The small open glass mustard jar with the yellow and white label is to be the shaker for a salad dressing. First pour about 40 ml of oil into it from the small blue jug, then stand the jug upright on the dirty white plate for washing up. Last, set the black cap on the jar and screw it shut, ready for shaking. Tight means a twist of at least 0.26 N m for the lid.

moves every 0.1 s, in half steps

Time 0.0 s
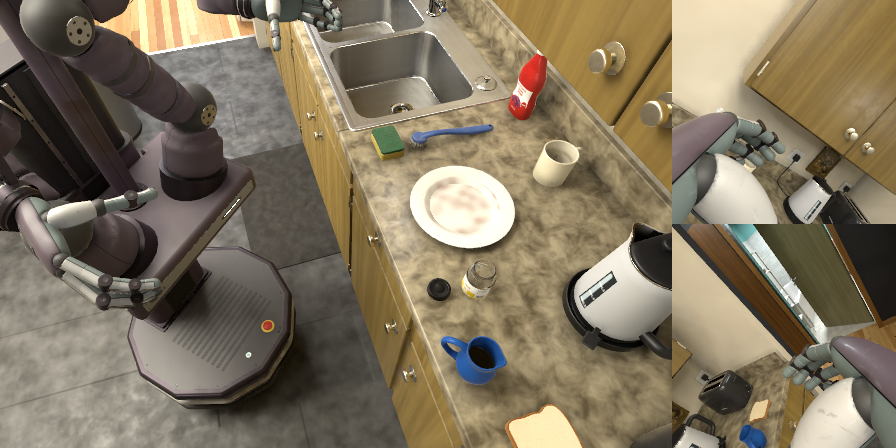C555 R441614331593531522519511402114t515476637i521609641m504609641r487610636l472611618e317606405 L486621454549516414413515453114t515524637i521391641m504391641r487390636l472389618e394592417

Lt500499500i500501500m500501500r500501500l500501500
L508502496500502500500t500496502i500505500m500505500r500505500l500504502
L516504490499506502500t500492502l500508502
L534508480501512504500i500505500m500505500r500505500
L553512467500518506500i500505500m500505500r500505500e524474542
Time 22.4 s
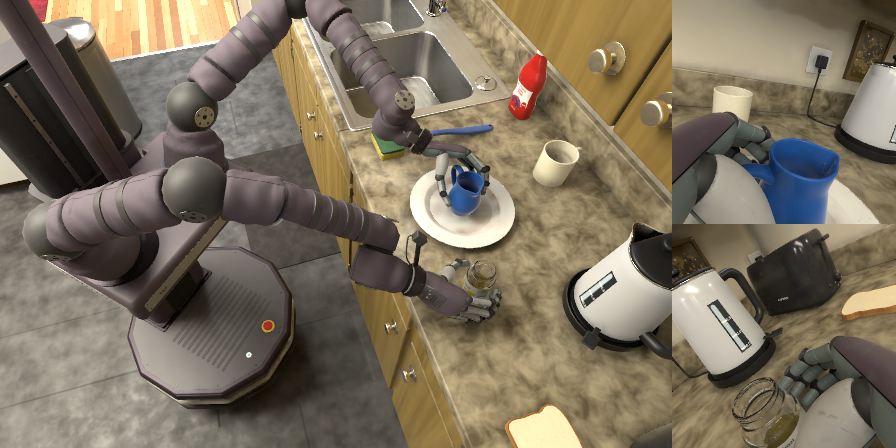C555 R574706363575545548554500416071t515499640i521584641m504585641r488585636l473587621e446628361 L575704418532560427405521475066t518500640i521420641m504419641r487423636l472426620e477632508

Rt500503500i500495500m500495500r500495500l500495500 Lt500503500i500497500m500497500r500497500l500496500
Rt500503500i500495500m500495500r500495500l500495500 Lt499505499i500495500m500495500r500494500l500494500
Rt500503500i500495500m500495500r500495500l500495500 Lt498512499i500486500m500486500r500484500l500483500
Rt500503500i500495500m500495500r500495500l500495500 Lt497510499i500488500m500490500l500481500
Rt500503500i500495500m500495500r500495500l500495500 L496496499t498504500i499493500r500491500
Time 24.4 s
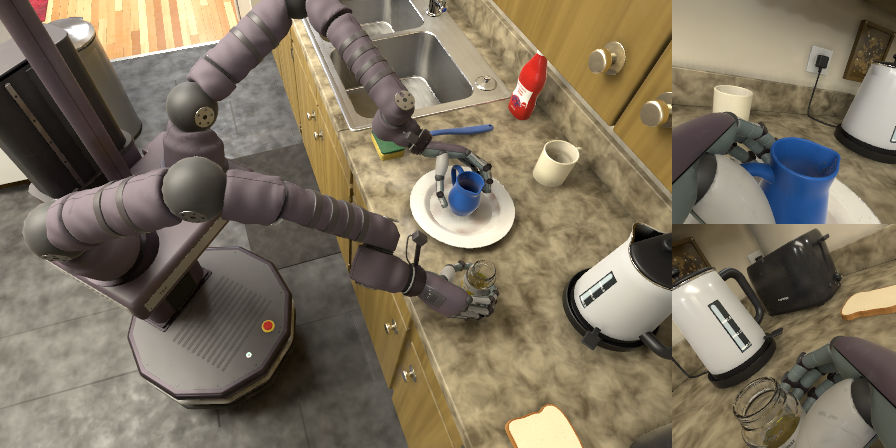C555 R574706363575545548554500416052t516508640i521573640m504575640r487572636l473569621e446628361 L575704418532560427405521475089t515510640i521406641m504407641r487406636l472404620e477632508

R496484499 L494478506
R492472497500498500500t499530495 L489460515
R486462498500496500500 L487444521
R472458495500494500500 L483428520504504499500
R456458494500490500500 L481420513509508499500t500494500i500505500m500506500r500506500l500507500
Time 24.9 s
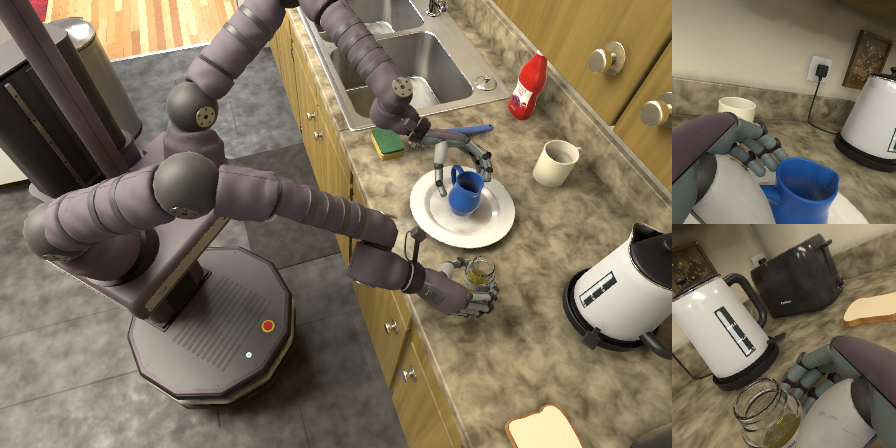C555 R573702363574546549555500417052t515507640i521573640m504575640r487572636l473569621e444623360 L574697420532560427405521475089t515510640i521406641m504407641r487406636l472404620e472623507

R434464489500484500500 L478420495517516499500t500488500i500511500m500512500r500512500l500512500
R420472488500478500500i499483496r501494498 L478426476523520499500t500488500
R420480488500478500500 L482442460526524498500t499495500i500504500m500505500r500505500
R429486491501480498500 L484460453524524497500t499501500r500502500
R437492494503482499500 L485476451523522499500t500495500i500504499m500502499
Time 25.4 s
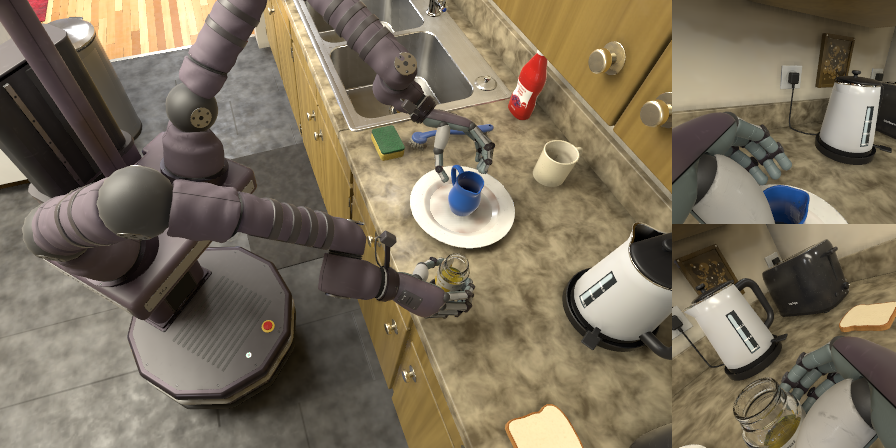C555 R558696361567546558565500424052t515507640i520573640m504575640r487572636l473569621e433614344 L569683417524570433403524491067t515498640i521416641m504418641r487417636l472415620e464604492

R439494494502484501500 L485482449523522499500t500499500i500501500m500501500
R439492493500484500500 L485484444524522497500t500491500i500506499m500504499
R441492493500484500500e461488453 L483490442524522497500t500501500i500501500m501500500
R443494494501484498500 L484494440524522497500
R441496493501484498500 L483498436524522497500
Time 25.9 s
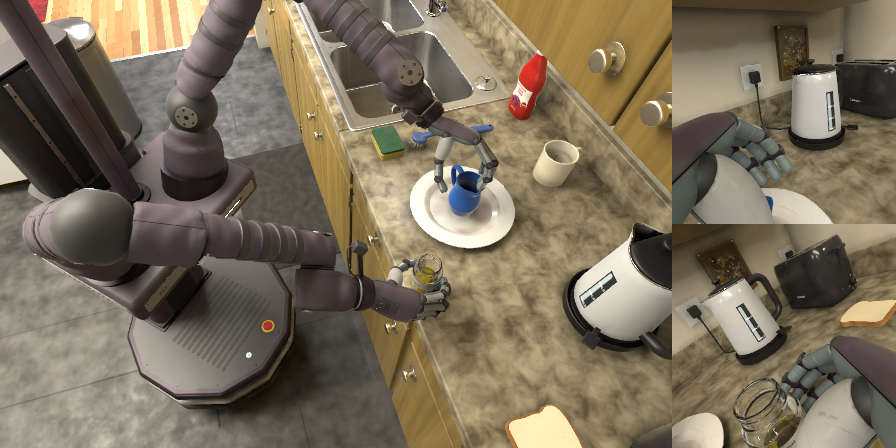C555 R544695361559546567575500434052t515507640i520573641m504575640r487572636l473569621e423611332 L566681404513582444404524514061t515495640i521420640m504420640r487418636l472416620e464596474

R434494491500484500500 L481504422528526497500m500499500
R427494491500480500500t499530495i500483496r501495499 L476512408532530498500e507492410
R425492490502480501500 L472518394537534495500e508498399
R427494491502480501500 L471528383542538495500
R437494494500482500500 L471540379546542496500
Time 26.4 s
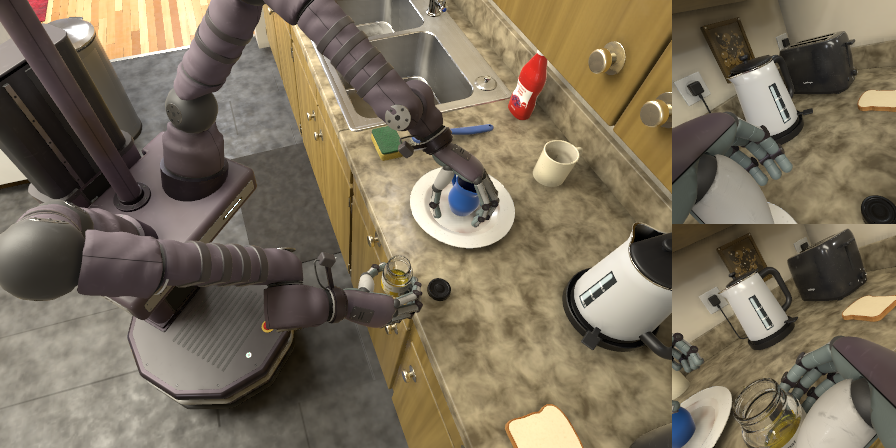C555 R528694359549546574583500444052t514507640i521573641m504575640r488573636l473569621e411610320 L561685385503593464411519542063t515497640i521420641m504419640r487418636l472416620e465595454

R451496494500486500500 L470550381546542496500
R468496496 L473552396544540495500
L478550415537534495500
R493496502 L483542437528528497500
L487532458520520498500
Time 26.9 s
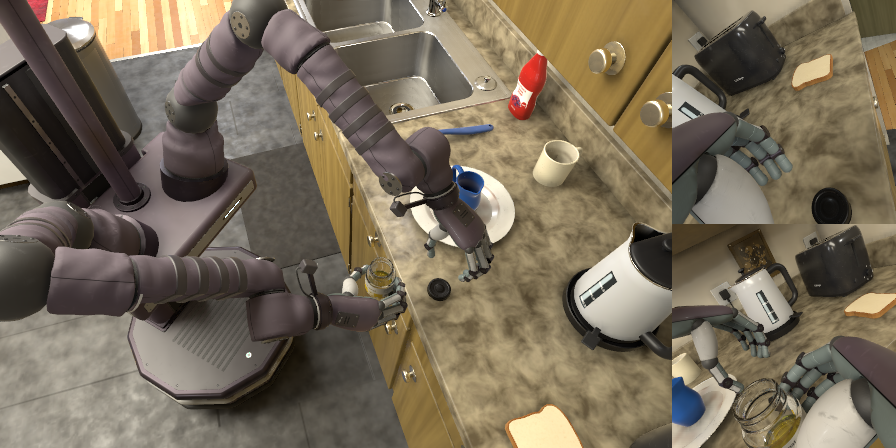C555 R522694358545546577586500450052t514507640i521573641m504575640r488573636l473569621e405610316 L555696365500600495428503569063t515497640i521419641m504419640r487418636l472416620e468602432

L492518474511512497500
L494508487
L497502497502502501500
hold
L499498502500500500500
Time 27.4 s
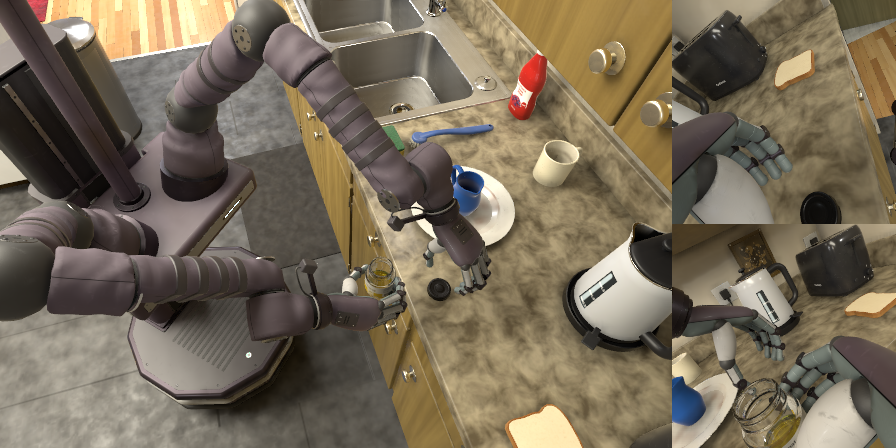C555 R522694358545546577586500450052t514507640i521573641m504575640r488573636l473569621e405610316 L555699362500600500432500573063t515497640i521419641m504419640r487418636l472416620e469604428

hold
hold
hold
hold
R499498502
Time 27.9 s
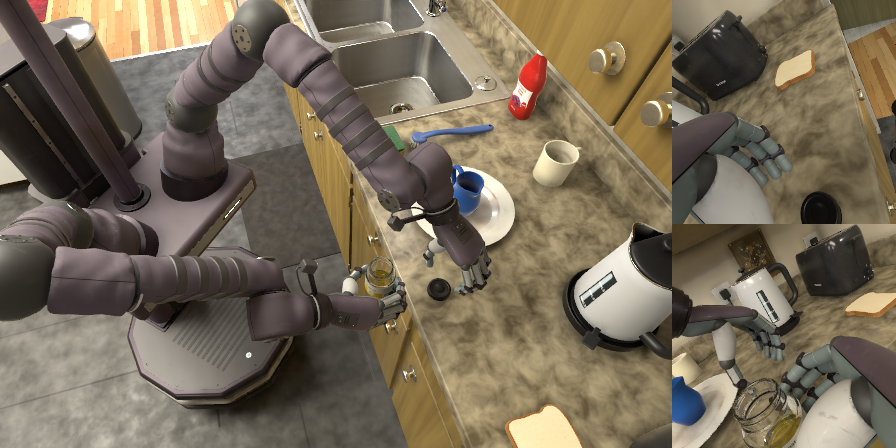C555 R522694358545546577586500450052t514507640i521573641m504575640r488573636l473569621e405610316 L555699362500600500432500573063t515497640i521419641m504419640r487418636l472416620e469604428

Rt501530495 L499498504
hold
R499498502
hold
hold
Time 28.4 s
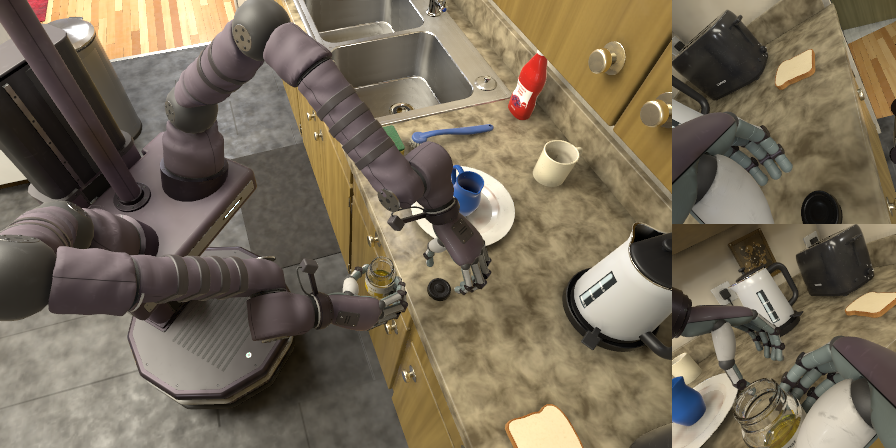C555 R522694358545546577586500450052t515507640i521573641m504575640r488572636l473569621e406610316 L555699362500600500432500573063t515497640i521419641m504419640r487418636l472416620e469604428

R497498501 L497510501t500499500r500502500l500502500
L497524501t500495500i500502500m500501500
L497544501t500499500i501500500m499500500
L497558501t500496500i500502500m500501500
L497560501t500502500i500501500m500501500
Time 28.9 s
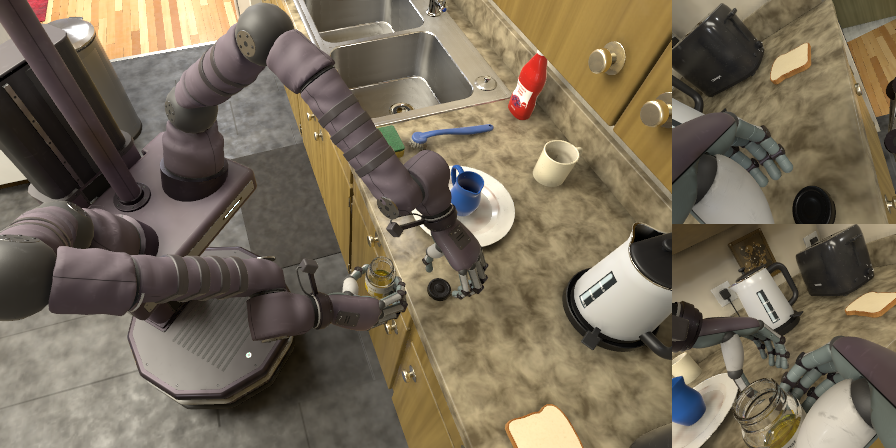C555 R522694358545546577586500450052t515507640i521573641m504575640r488572636l473569621e406610316 L555706362500600500432500573060t515494640i521420641m504419640r487420636l472417620e471606427

L499552502i500501500
L499536502t500502500m500501500
L497520501i500499500
L497508501
hold
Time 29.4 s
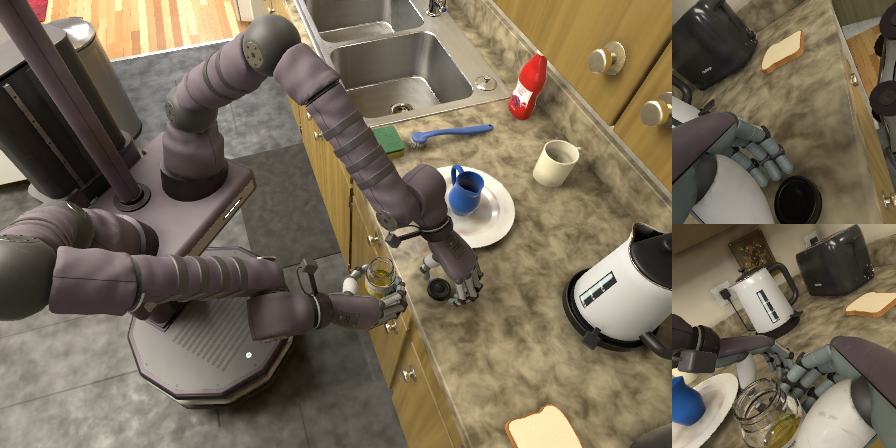C555 R522694359545546577586500450052t515507640i521573641m504575640r488572636l473569621e406610316 L555713362500600500432500573060t515495640i521421641m504420640r487420636l472417620e473609425

hold
Lt500495500i500505500m500505500r500505500l500505500
hold
Li500505500m500505500r500505500l500505500
Rt502530495i499483496 Lt500498500i500505500m500505500r500505500l500505500
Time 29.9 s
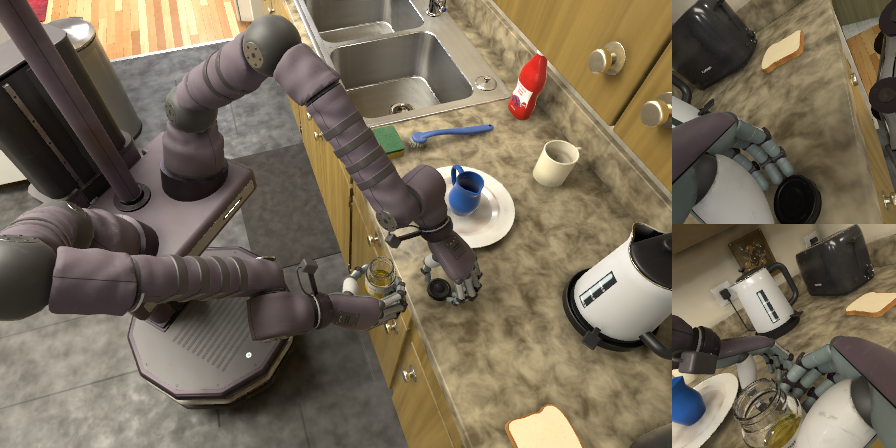C555 R522694358545546577586500450052t515507640i521573641m504575640r488572636l473569621e406610316 L555714362500600500432500573051t515491640i521425641m504425640r487425636l472422620e473609425

Li500505500m500505500r500505500l500505500
Lt500498500i500505500m500505500r500505500l500505500
Lt500502500i500499500m500505500r500505500l500505500
Lm500505500r500505500l500505500
Lt500494499i500504499m500501500
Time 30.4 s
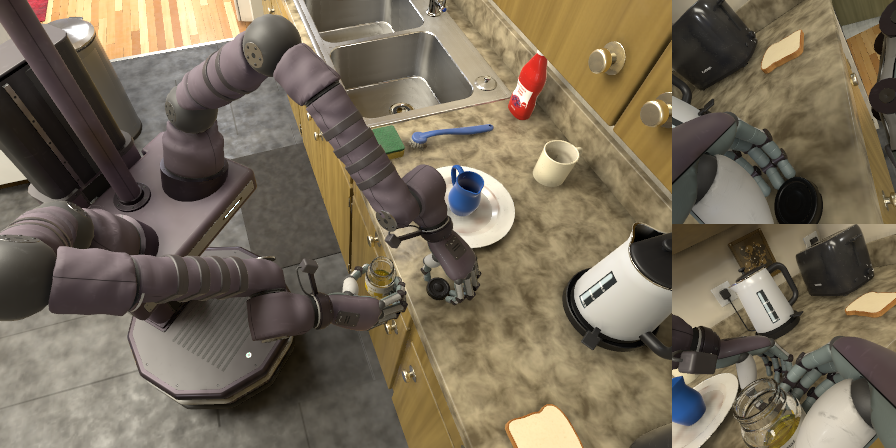C555 R522694359545546577586500450052t515507640i521573641m504575640r488572636l473569621e406610316 L555714362500600500432500573048t515492640i521428641m504431641r487432636l472429620e473609425

Lt501480498i499511498m500501499
Lt501470495i499516496m500504498
Lt502471495i499516496m500508497
Lt502471494i499519495m500511497r500502500l500503500
Lr500503500
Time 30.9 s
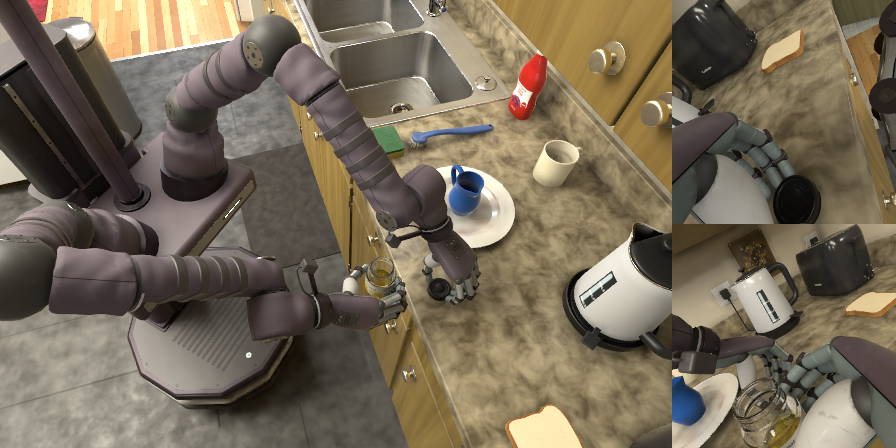C555 R522694358545546577586500450052t515507640i521573641m504575640r488572636l473569621e406610316 L555714362500600500432500573043t515487640i521429641m504430641r487435636l472432620e473609425

hold
hold
L497492501
L497484501
L497472501500498500500
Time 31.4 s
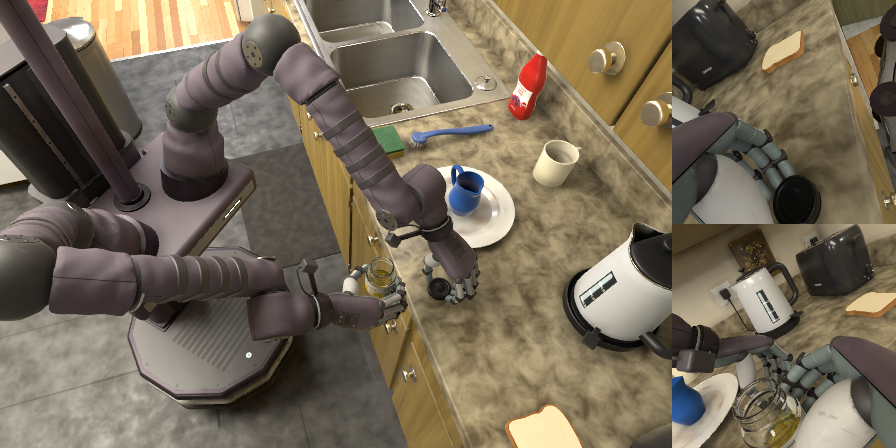C555 R522694358545546577586500450052t515507640i521573641m504575640r488572636l473569621e406610316 L555713362500600500432500573043t515488640i521429641m504431641r487437636l472435620e473608425

L497460503500494500500
L494448504500486500500
L489442507500478500500
L484440510500466500500
L481440513500456500500
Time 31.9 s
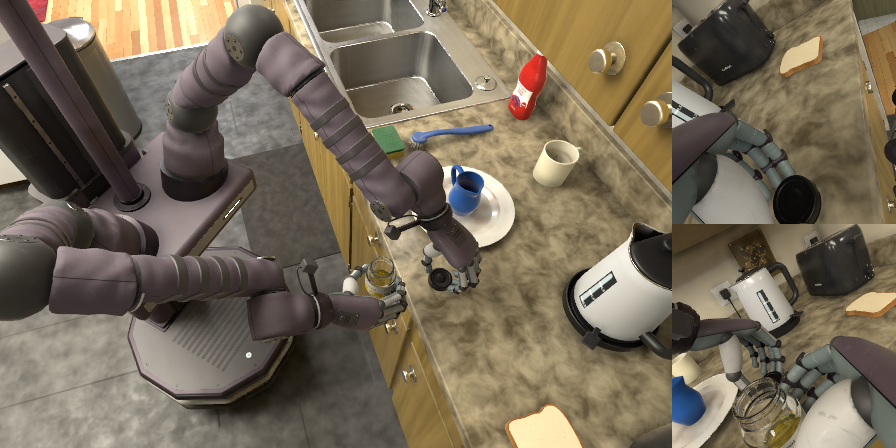C555 R522694359545546577586500450052t515507640i521573641m504575640r488572636l473569621e406610316 L554704363500600500425500566043t515488640i521429641m504431641r487437636l472435620e465603423

L480440516500448500500
L477440518500442500500
L477442520501440498500
R499498502 L477442520503438499500
R503498505 L477442520503438499500
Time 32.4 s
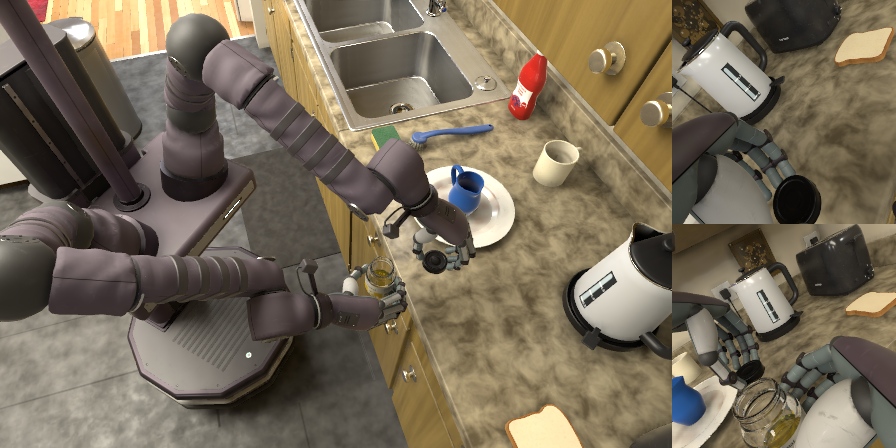C555 R522694359545546577586500450052t515507640i521573641m504575640r488572636l473569621e406610316 L549691367500600499405500531043t515488640i521429641m504431641r487437636l472435620e445600409

R509498511t500530495m501490498 L477442520502438501500
R520500521 L477442520500438500500
R530500529 L476446522500440500500
R540502538 L474452521503446499500
R544502544 L471460524502452501500
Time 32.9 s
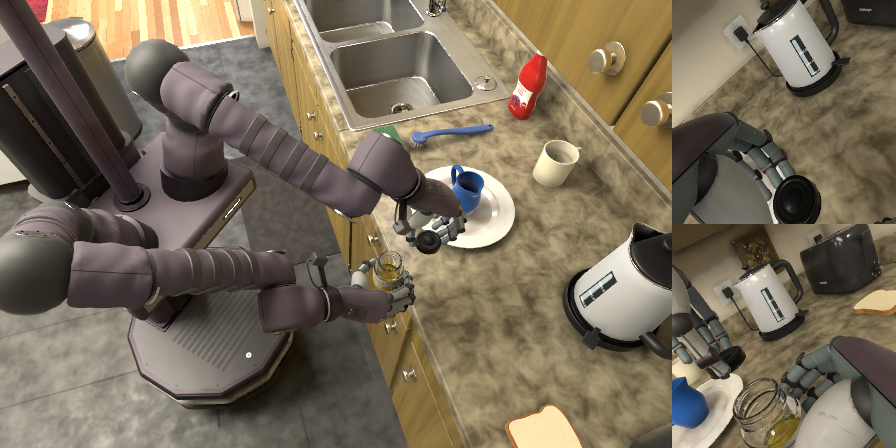C555 R527695363545545577586500450052t515507640i521573641m504575641r488572636l473569621e411611319 L544678371500600499402500481043t515488640i521429641m504431641r487437636l472435620e432603399

R544502544 L471470524502464501500
R540500538 L473480523502474501500
R530500529 L477492520502484501500
R519500519 L482498515
R509498511
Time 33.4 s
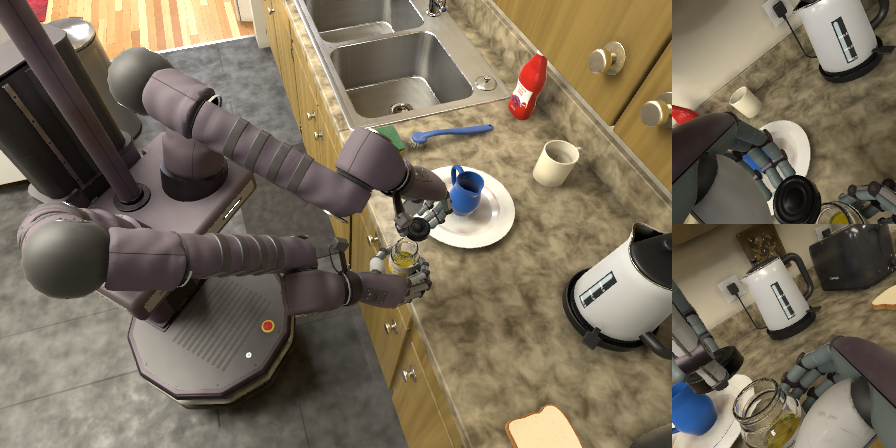C555 R535695370545545577586500450052t515507640i521573641m504575641r488572636l473569621e419613324 L539674375500600500408500462043t515488640i521429641m504431641r487437636l472435620e426604396

hold
Lm501511496
hold
hold
L496506494498500506500
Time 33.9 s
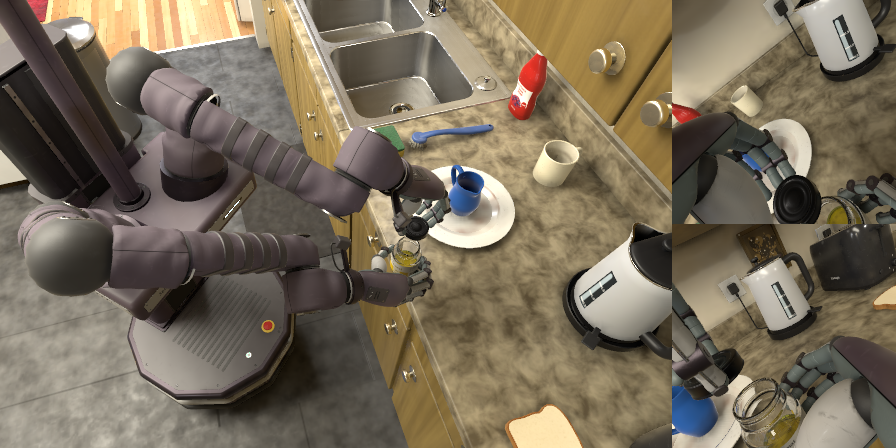C555 R536695371545546577586500450052t515507640i521573641m504575641r488572636l473569621e419613325 L538674376500600500408500462043t515488640i521429641m504431641r487437636l472435620e426604396

R499498502500498500500 L494514487494500513500
R499498502 L494520481492500516500
L492522480492500516500
L494522487496500513500
L496518494
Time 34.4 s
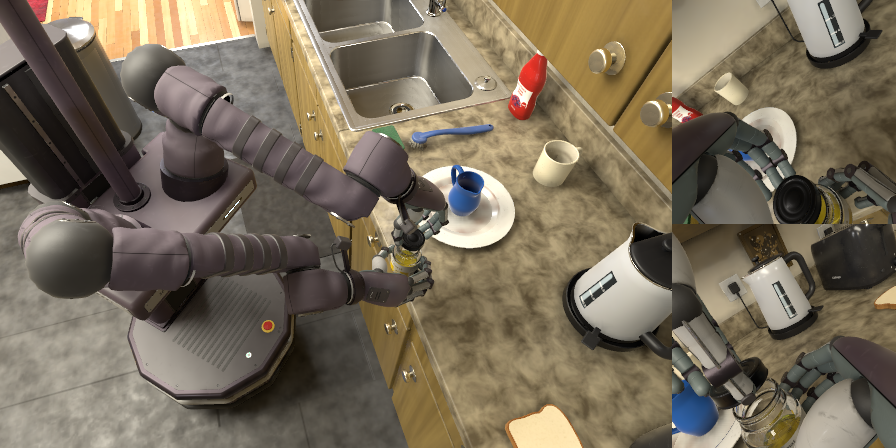C555 R536695371544546577587500450052t515507640i521573641m504575641r488572636l473569621e419613324 L537679372490599496408489462043t515488640i521429641m504431641r487437636l472435620e432604398

L498516499
L497512501498500499500
L494510500
L490504499
L488502498501500498500
